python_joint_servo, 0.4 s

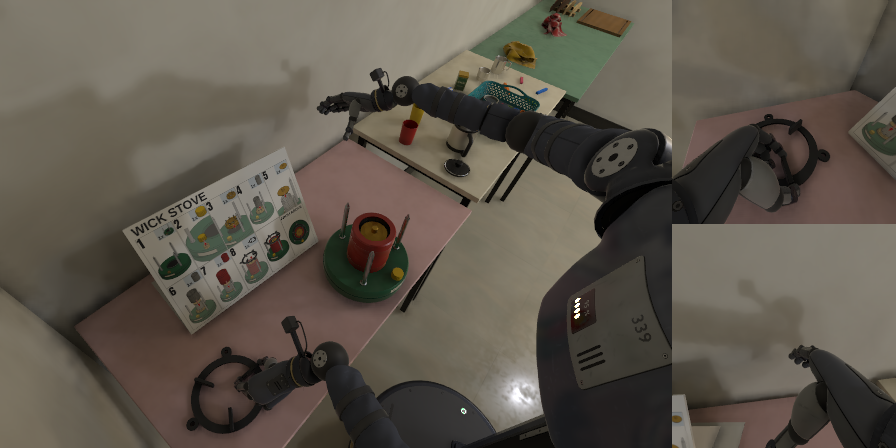R joints 20 62 -14 66 87 -34 29, 613 -572 1022, 47 52 -71, 74 -67 0, 96, tips 15 -26 116, 21 119 116, 4 119 117, -13 120 113, -28 116 93. L joints 19 2 -49 65 -37 -64 138, 575 57 780, 55 -28 -79, -45 -89 0, 26, tips 15 -19 125, 15 -74 126, 6 -44 74, -10 -40 66, -22 -39 60. Torso joints 822. Camera 393 261 1621, 12 -63 -77, -95 -30 10
right.servo_j([0.347, 1.083, -0.249, 1.145, 1.523, -0.594, 0.505])
right.gripper.move(0.096)
right.move_thumb(0.015, -0.026, 0.116)
right.move_index(0.021, 0.119, 0.116)
right.move_middle(0.004, 0.119, 0.117)
right.move_ring(-0.013, 0.120, 0.113)
right.move_little(-0.028, 0.116, 0.093)
left.servo_j([0.327, 0.041, -0.848, 1.141, -0.640, -1.111, 2.412])
left.gripper.move(0.026)
left.move_thumb(0.015, -0.019, 0.125)
left.move_index(0.015, -0.074, 0.126)
left.move_middle(0.006, -0.044, 0.074)
left.move_ring(-0.010, -0.040, 0.066)
left.move_little(-0.022, -0.039, 0.060)
torso.move(0.822)

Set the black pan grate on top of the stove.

right.servo_j([0.347, 1.083, -0.248, 1.145, 1.524, -0.594, 0.504])
left.gripper.move(0.008)
left.move_thumb(0.017, -0.044, 0.118)
left.move_index(0.018, -0.047, 0.119)
left.move_middle(0.006, -0.044, 0.068)
left.move_ring(-0.010, -0.040, 0.061)
left.move_little(-0.020, -0.040, 0.056)
